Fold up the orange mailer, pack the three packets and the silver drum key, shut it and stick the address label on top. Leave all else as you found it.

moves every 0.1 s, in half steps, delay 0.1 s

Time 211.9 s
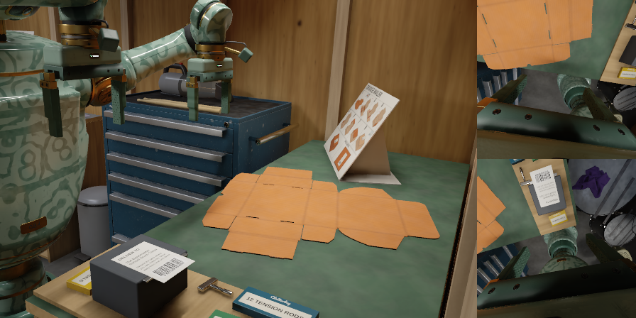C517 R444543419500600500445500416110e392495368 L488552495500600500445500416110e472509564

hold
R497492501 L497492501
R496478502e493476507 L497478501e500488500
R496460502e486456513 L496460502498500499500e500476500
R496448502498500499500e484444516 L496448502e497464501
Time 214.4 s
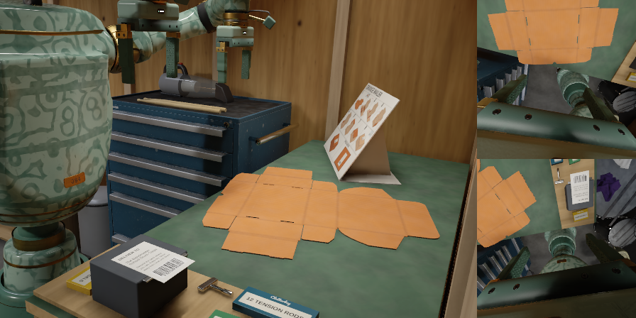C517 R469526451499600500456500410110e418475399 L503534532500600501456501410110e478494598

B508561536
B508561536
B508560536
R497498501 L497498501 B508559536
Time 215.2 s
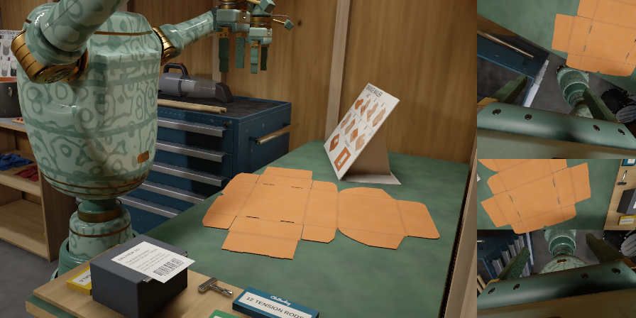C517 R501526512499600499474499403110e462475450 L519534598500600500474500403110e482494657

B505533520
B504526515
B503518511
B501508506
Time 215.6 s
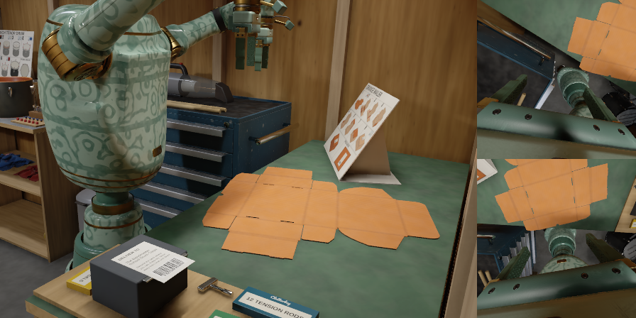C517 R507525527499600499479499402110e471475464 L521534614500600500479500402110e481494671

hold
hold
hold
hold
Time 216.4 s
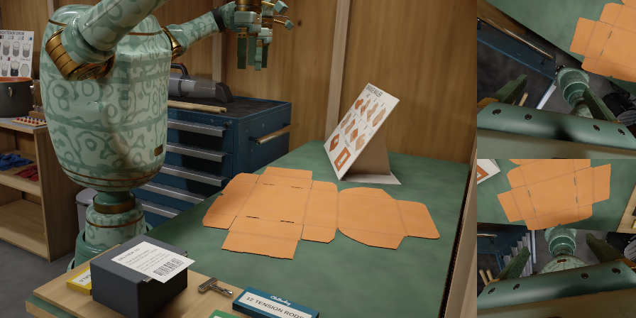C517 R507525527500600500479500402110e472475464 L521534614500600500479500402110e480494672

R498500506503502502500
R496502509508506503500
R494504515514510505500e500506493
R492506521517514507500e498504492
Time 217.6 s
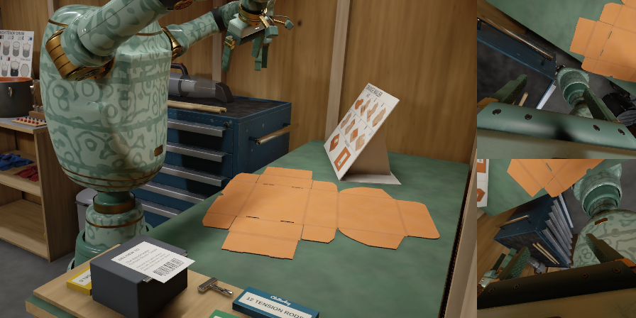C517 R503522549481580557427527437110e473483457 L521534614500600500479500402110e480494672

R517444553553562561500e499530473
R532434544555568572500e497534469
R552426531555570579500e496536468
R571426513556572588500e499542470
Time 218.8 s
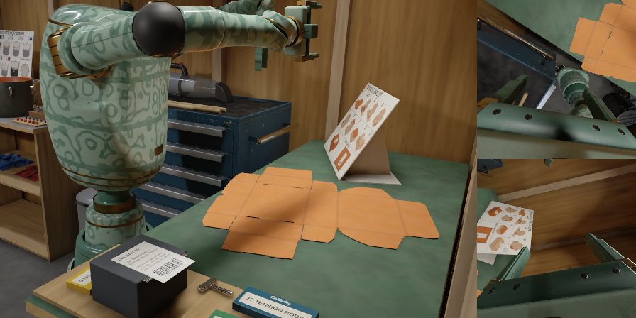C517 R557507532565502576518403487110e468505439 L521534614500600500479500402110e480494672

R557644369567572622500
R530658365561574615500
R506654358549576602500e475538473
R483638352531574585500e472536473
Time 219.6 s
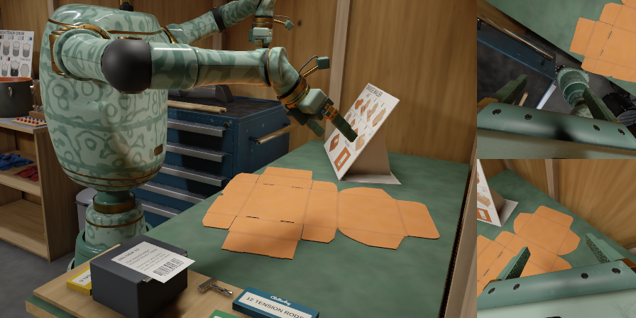C517 R553565472561578513528495404110e457518428 L521534614500600500479500402110e480494672

R410578406508548559500e475516483
R408564419504542554500e476512486
R409552432502536550500e479512488
R415540441502532546500e482508490
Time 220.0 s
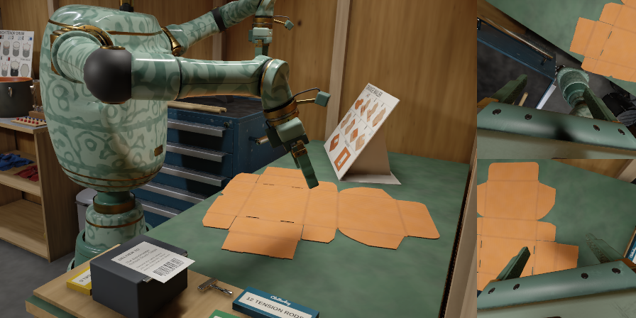C517 R536576458535594503502503400110e451522425 L521534614500600500479500402110e480494672

R422532451501526540500e482510490
R431522459500522534500e486506493
R438516467499518529500e487504494
R449510472498514523500e489504495
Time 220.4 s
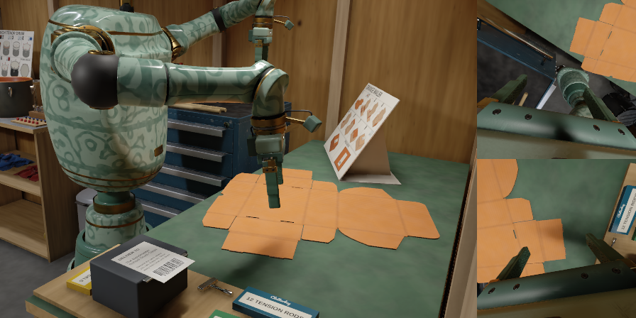C517 R522582448511599500484502401110e447523423 L521534614500600500479500402110e480494672

R459508479499510519500e491506496
R470506484500508514500e492504497
R481502492
R492500497501502503500
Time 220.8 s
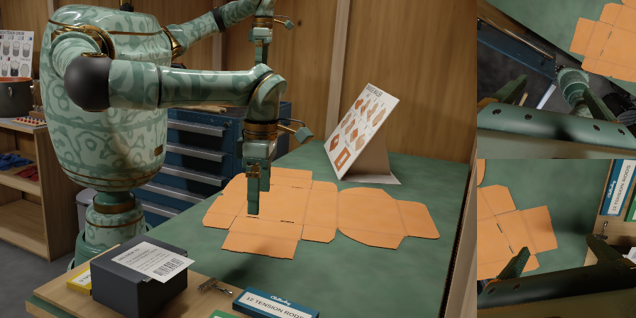C517 R515583445501600500478500402110e445524422 L521534614500600500479500402110e480494672

hold
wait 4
R499498502
hold
hold
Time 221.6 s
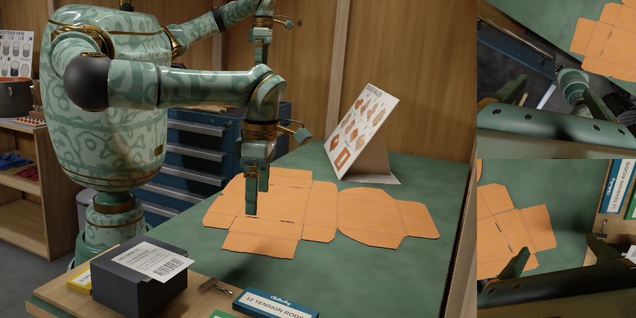C517 R515583445501600500478500402110e445524422 L521534614500600500479500402110e480494672

R498498499500500500478 L501506498500500500478
R497498501 L519538486
R497500501499500502460 L538574473500500500460
R499500502499500502478 L547592467500500500478
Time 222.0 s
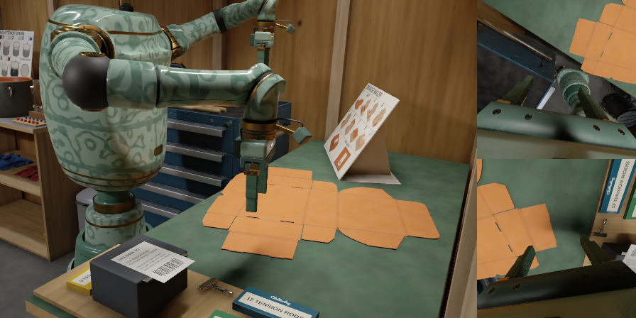C517 R514583445500600500478500402068e445524422 L524542612500600501479501402068e484496670

R499500502500498500476 L548594465498500499476
R496500502 L548594465
R496500502500500500478 L548596465498500499478
R496500502 L548594465
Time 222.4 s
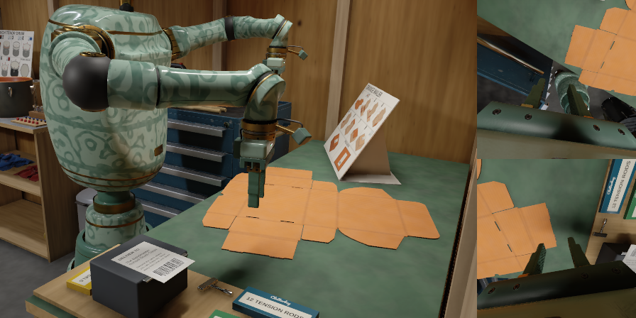C517 R514583445500600500478500402022e445524422 L535562605499600501479501402022e494503663

R496500502500500500478 L548594465497500498478
L548594465497500498500
L544588468
R499500502 L529556479
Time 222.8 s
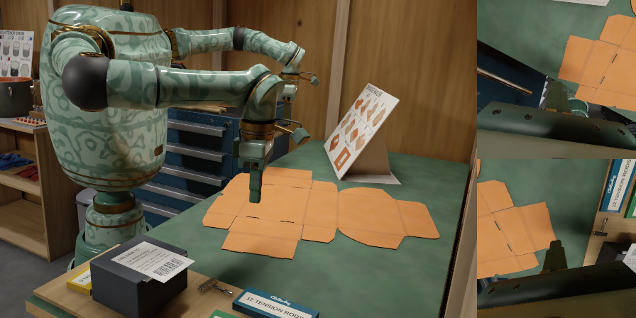C517 R514583446500600500478500402000e445524422 L545581598499600500479500402000e503512654

L511520491
hold
R497498501
L499500502
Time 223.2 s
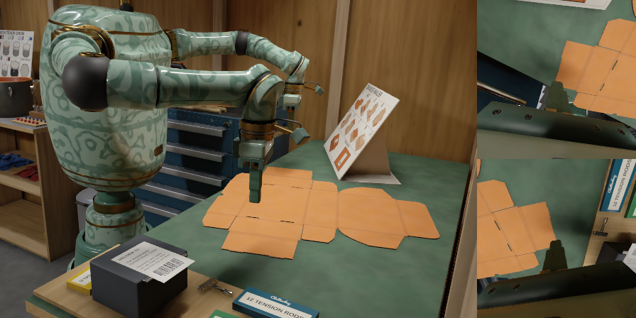C517 R514583446500600500478500402000e445524422 L546584597500600500479500402000e504513652

hold
R501518498496498502500 L501518503503502499500
R504552498491494503500 L505552506509502497500
R505578496488494504500 L508582506514502497500
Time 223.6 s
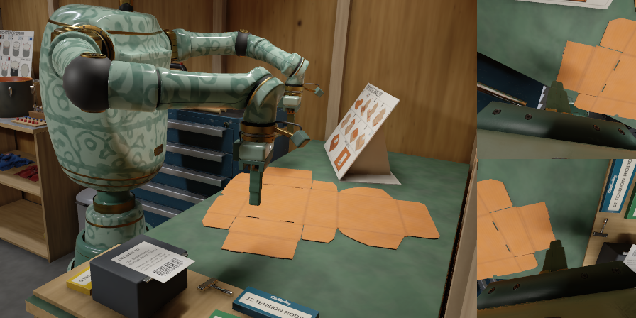C517 R514588446499600497480496402000e447526423 L547589598501600503478503403000e505516651

R504586498487494501500 L506588502512504496500
R501586498487494501500 L502588501509504497500
R498586499489496502500 L498586503509504497500e513536470
R498576499492498502500 L497576501509504497500
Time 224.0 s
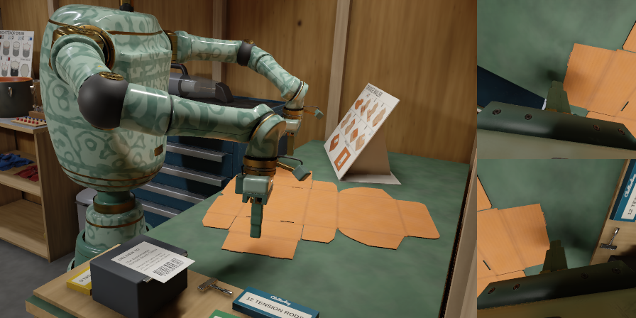C517 R515609445497599487484487402000e450534426 L548610598503599512475513404000e508524645

R500554500496498499500 L498556499
R498530499 L498532499
hold
hold
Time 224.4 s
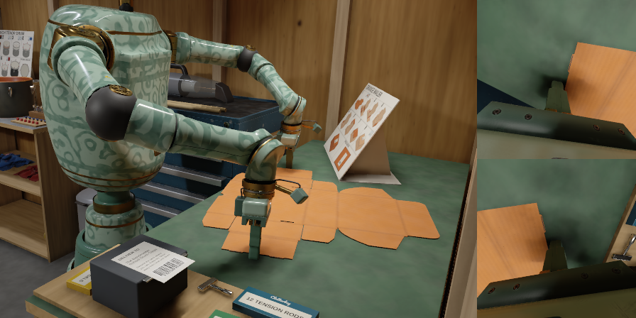C517 R514614445498599486485486402000e451538428 L548614598504599514474514404000e509527642

R500504500 L497512501
hold
R501502506 L498508496
R503502514 L495506487
R503500517500500493500 L495502482497500493500
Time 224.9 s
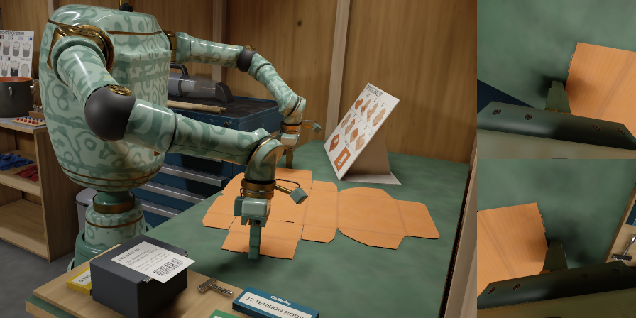C517 R515614446497599486485485402000e452538428 L548614598504599514474515404000e509527642

R504498512498500479500 L496502485494500481500
R502496504496500471500 L497500491491500472500
R501494503496500468500 L497498493488500468500
R499486504497504473500 L496488492490494476500
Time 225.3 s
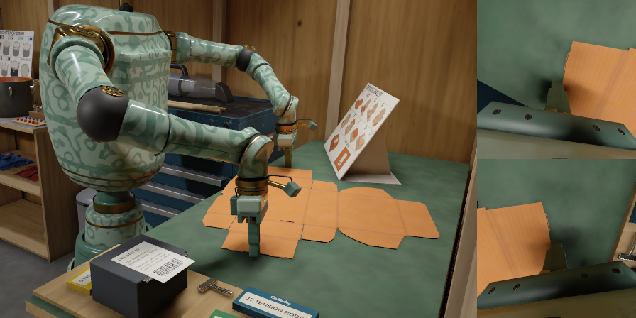C517 R515614447513598483482486403000e445538424 L547614596520597511476515404000e506527647

R497472508500512486500 L496474492492486490500
R501460513506514495500 L496458488491484499500
R504454522512510496500 L495450479488490504500
R506454531517504497500 L491452472485498504500
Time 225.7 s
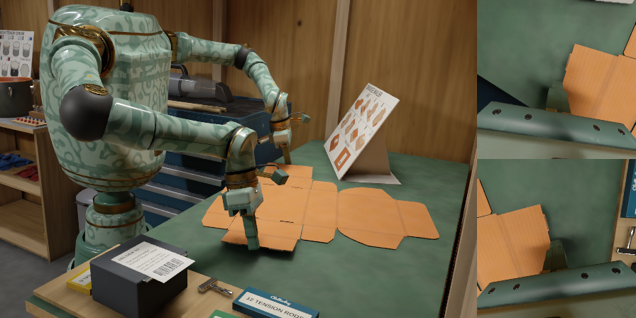C517 R515608448521596482474488404000e442535422 L547608595526596507486511402000e505524650

R508456535517498497500 L491456464483502503500
R507464539517496497500 L490462462483504503500
R509468543515496496500 L489466456483504503500
R509482543516496499500 L489478456484504506500
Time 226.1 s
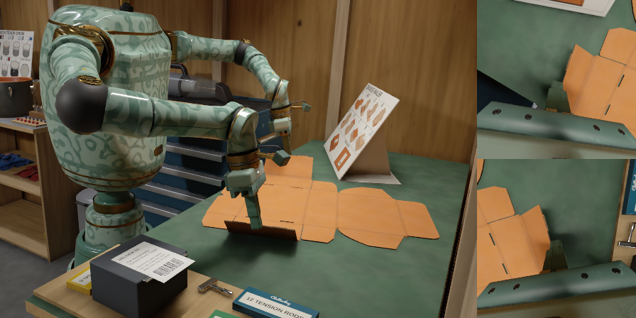C517 R516599454523597492474499403000e442533422 L546599589524597498484502401000e504521652

R509498540518494505500 L491496460485506511500
R511510540521492512500 L492510458487508518500
R511512547520490516500 L491512453487510523500
R509510540515490513500 L491510460491510520500
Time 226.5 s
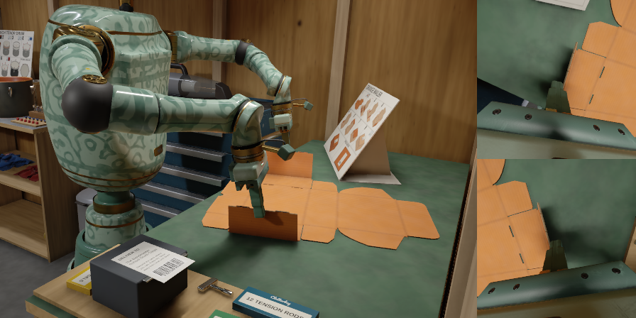C517 R518598464516598508479511403000e447534424 L544599579512598486479489403000e506523648

R504506522 L495504479
R501502506503498502500 L497500493
hold
L498500499
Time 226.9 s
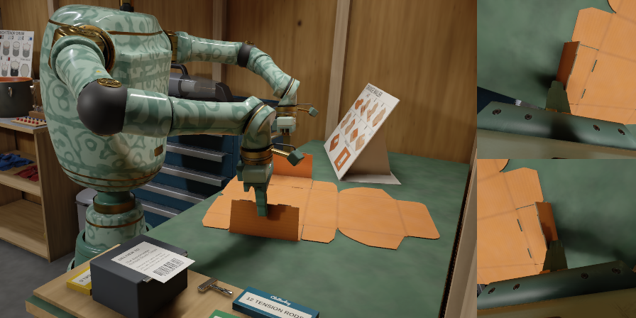C517 R519599467513599512481514403000e449535425 L543600577507599485478487403000e507524646

R499500502
R495502482496502502500 L503502517503500502500
R488506450490502508500 L509506550512498504500
R482510427485502511500 L515512574517498504500e493488514
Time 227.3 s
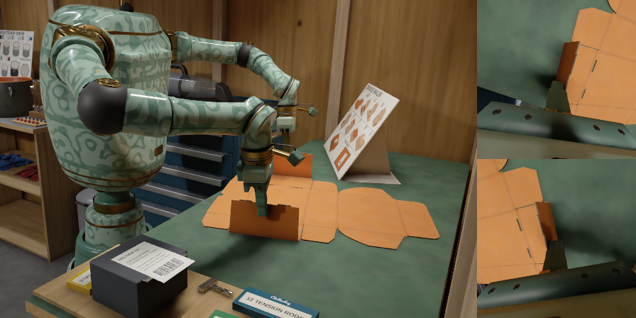C517 R518600464511599509481512403000e448534425 L544600579506599487478488403000e507523647

R481516421484500513500 L517518577519498504500
R490504430486500510500 L521504568517500504500
R501478442491502506500 L526476554510500502500
R521456466495500504500 L535456524506500499500
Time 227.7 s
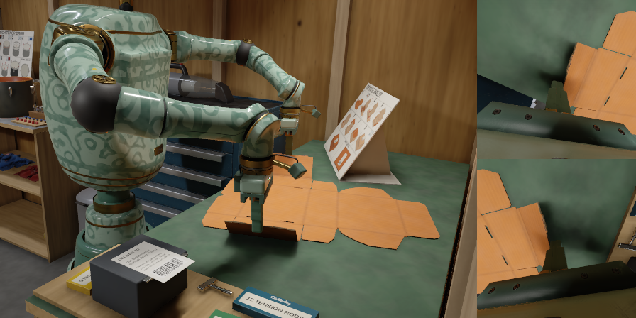C517 R516601449504600499480500402000e447532424 L548601594503600499479499402000e505521649

R546454500496498502500 L541456480504502501500
R569468526496498502500 L550468445504504501500
R582486540498496503500 L556486427504504501500
R583496545498496503500 L555498424503504502500
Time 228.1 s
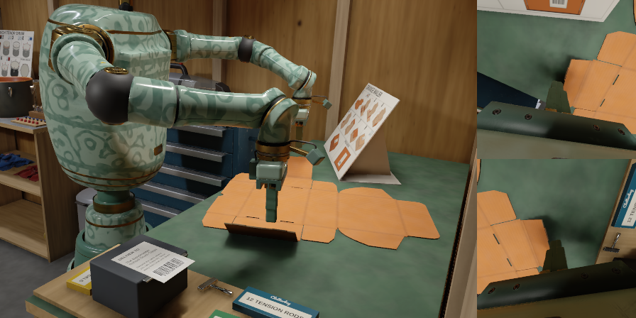C517 R527593449501600497481497402000e459530431 L557594589503600502477502403000e511519637

R581498549496496502500 L551502423503504502500
R571516545496496502500 L543516430503504502500
R553544536497496501500 L532546444
R532572527 L519574462
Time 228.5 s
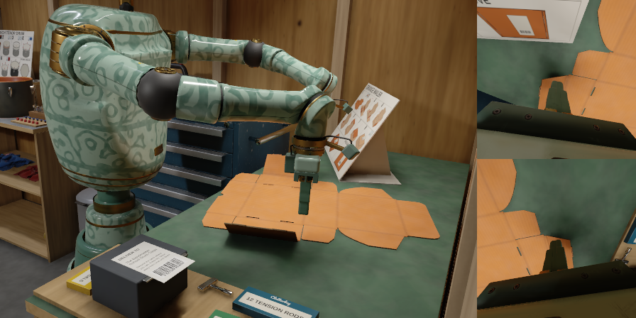C517 R543595459498600495484495401000e474533447 L568596574500600504475504403000e515525615

R515588517 L505588479
R505582511498500499500 L498580489
R499558504 L497560498
R497532501 L499534502
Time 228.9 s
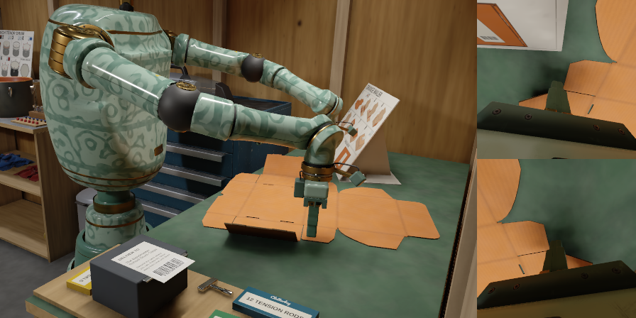C517 R546612462498600495485495401000e477541455 L569612570501600505474505403000e514535607

R498514499 L499514502
hold
hold
R503502509 L495506489
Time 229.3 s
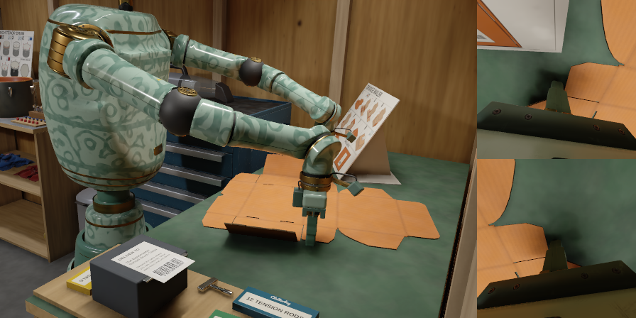C517 R546614462499600495484495401000e477541455 L569614570502600504474505403000e514535607

R506500519499500497500 L495504479501500498500
R507500517497498486500e488494475 L495502479496500488500
R503498507495500475500 L498500489493500475500e508476552
R499496504496500468500 L497498491490500469500
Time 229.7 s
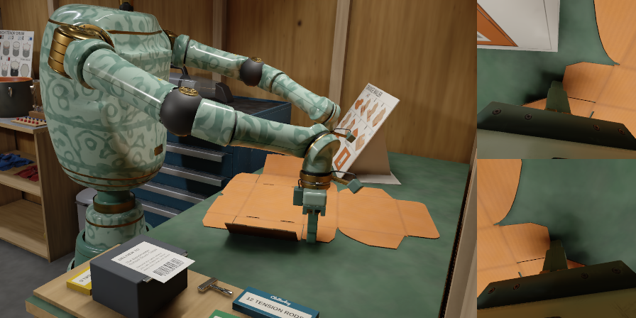C517 R547614464505600493485494401000e474541451 L569614568508600504475506403000e514533612

R500492507497500469500 L497494491492498470500
R500478510499508480500 L494480488493490483500
R500464514501516491500 L492464487495484494500
R501454523505514496500 L491456482496486499500
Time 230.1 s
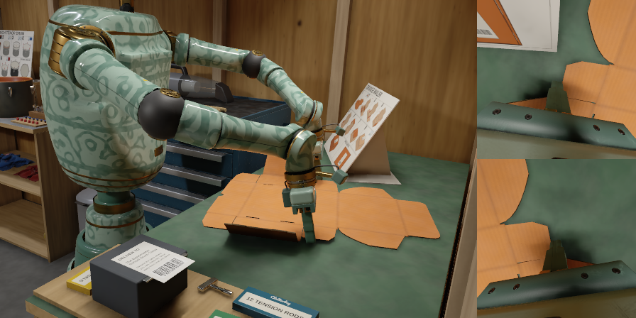C517 R546611464522597489479493403000e469539443 L569611567525597501480506402000e515528618

R504454529507508497500 L491454474493492503500
R508458535508502498500 L490456466491498503500
R509462540511498498500 L489460460489502502500
R509472543513496499500 L490472459489504502500
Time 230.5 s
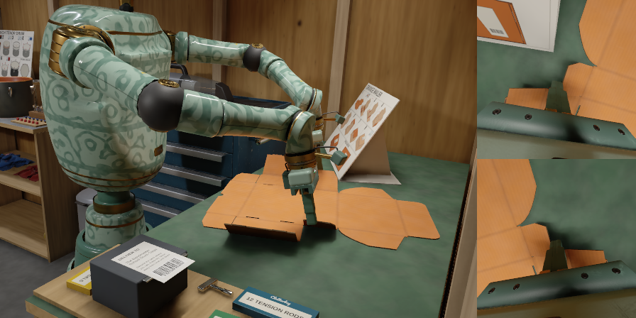C517 R547602469523597490474497404000e470535443 L568602563525597499485503401000e515523618

R510480546512496496500 L489480456488504504500
R513496548512494496500 L490496452486506503500
R515508549514490497500 L494508449484510501500
R518518559516488494500 L492518438483512500500
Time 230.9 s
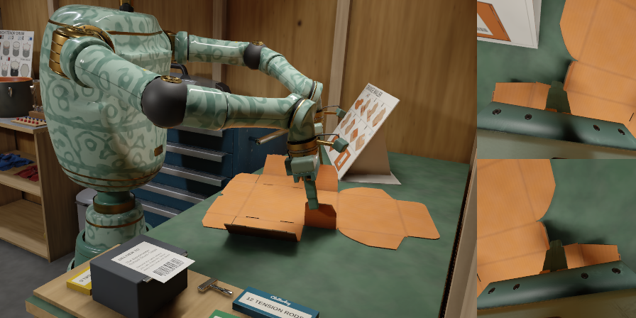C517 R549599478525597500477505403000e472536445 L566599554523597490481494402000e516524616

R519524567518490491500 L489524432481510499500
R518532566517492490500 L487530430481508499500
R515536559517494490500 L489536442481506499500
R511540547518494491500 L491540453478504500500e492536487
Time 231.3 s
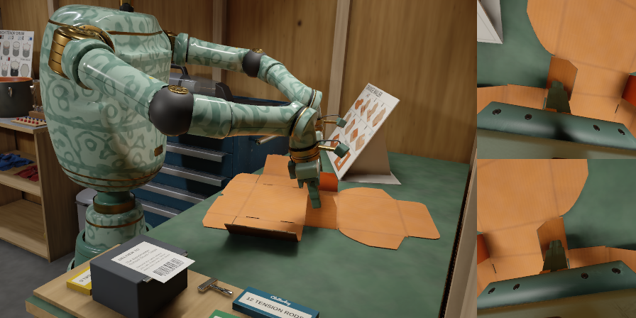C517 R553604491529595513485518403000e473542450 L564604540522595476474482405000e515532610

R509540536518494491500 L495538465477504498500e492536497
R505526518512496494500 L498524482484504499500
hold
hold
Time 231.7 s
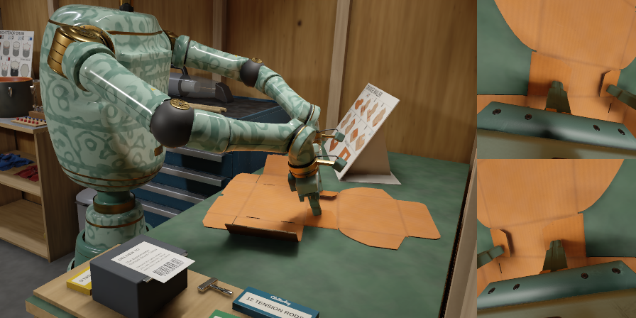C517 R555611497533591524489529405000e472547452 L563611534521591464471470409000e514537609

R500500500
hold
hold
L499500502
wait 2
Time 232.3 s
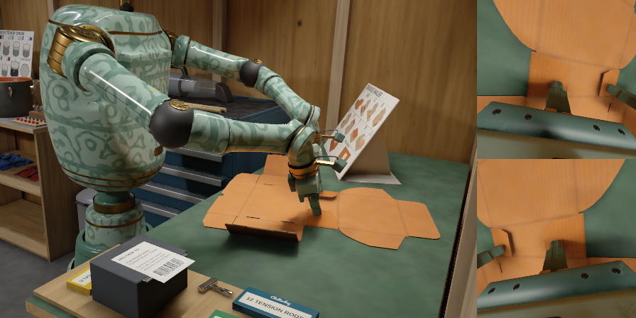C517 R555611497533591524489529405000e472547452 L563611534521591464471470409000e514537610

hold
R493470475491502506500 L502470526513496502500
R485442451482506512500e508448479 L508442552524494504500
R480432430479508520500 L510432570528494509500
R474440429480504525500 L508442576529496515512
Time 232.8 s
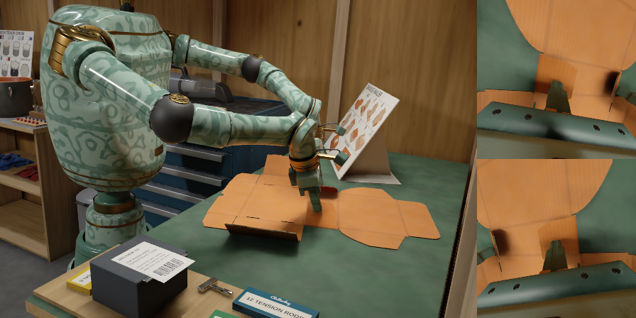C517 R553603491529594516486520403000e473539449 L565603541520594474475479405000e515529612

R460440453481492528500 L499446558525498517500
R441442491483478525500 L485448529521498515508
R424464522486460517500 L470458501516500511500
R414492540490444510500 L458472480514500512516
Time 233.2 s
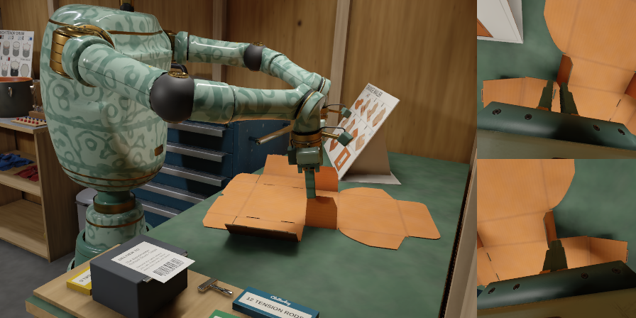C517 R544592484512599505493506400000e473531445 L564593550511599490479493403014e516521611

R411508548493434507500 L452486467511500512500
R411512548494432505500 L456492462509500508520
R411512551494432505500 L457500460507500507500
R409510551495432507500 L457506460504500508523
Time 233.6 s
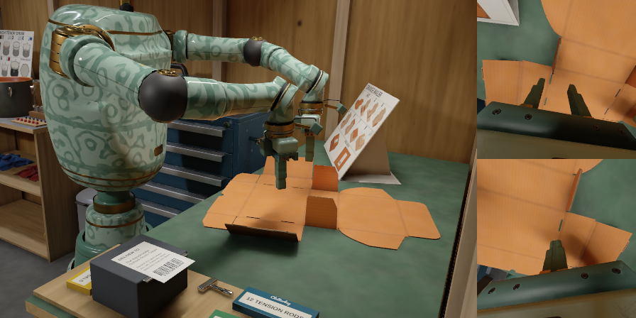C517 R526593493507600503538500408000e469533441 L555590543504600497479498402050e516519604

R409510551495432507500 L460518463503500507500
R411512551497434505500 L468528466502500504523
R411518555495434507500 L471538468e494516469
R411524558495438507500 L474542470500500500513e494518469
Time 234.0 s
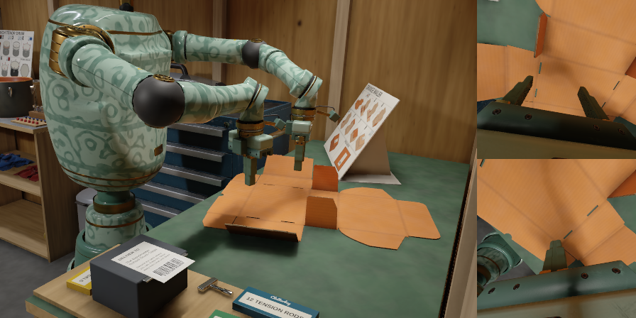C517 R507595504503600502577499436000e468535441 L547595536500600500479500402096e515521597

R416534561498446506500 L480548476
R425546562500456507500 L488550482500500500500
R437558563502468508500 L494554491
R449564560502478508500 L497554498
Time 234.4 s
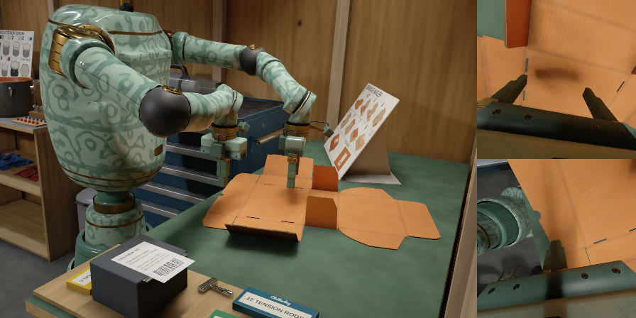C517 R491604516498600500595502468000e471543448 L544605531500600500479500402109e513528591

R469556537 L499548502
R488542514 L500538500
R497524501 L498520499
R498508499
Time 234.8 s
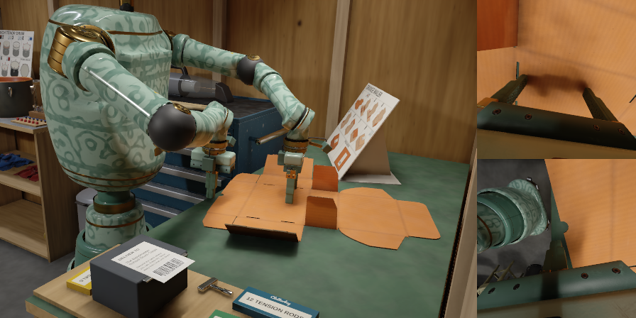C517 R485614523495600501597505474000e471550452 L544614531500600500479501402109e511533589

L498508499
hold
R501506498
R509506497 L498510499499500502500
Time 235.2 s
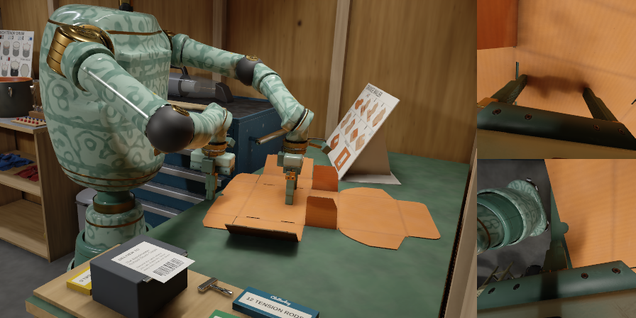C517 R485614523496600501597505474000e471550452 L544614531501600501479502402109e511533589

R519504494502500501500 L498514499502500501500
R519502494512500496500
R513500495525500493500
R509498494531500490500
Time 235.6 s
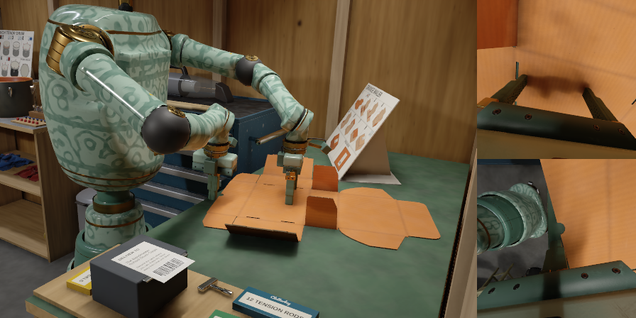C517 R488614523497599510597505475000e467551448 L544614531501600502479502402109e511533589

R506494495530498492500
R505484496518492495500
R508474496507486497500
R512464496503486499500
